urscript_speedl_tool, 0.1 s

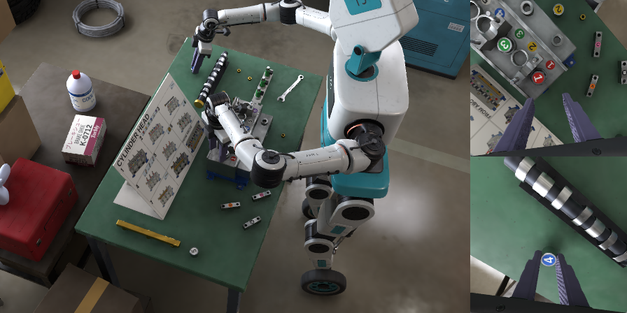R -95 1683 1572, -24 97 -4, 17 0 -99, 26. L 5 1546 1056, 0 100 -1, 56 -1 -83, 50. Base. Camera 2517, 3 83 56, 100 -4 0

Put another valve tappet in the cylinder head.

speedl(in_tool([-0.010, 0.079, -0.140, 0.00, 0.00, 0.00]), a=5) # right
rq_move(254) # right
speedl(in_tool([0.000, 0.000, 0.000, 0.00, 0.00, 0.00]), a=5) # left
rq_move(156) # left
set_base([0.000, 0.000, 0.00])
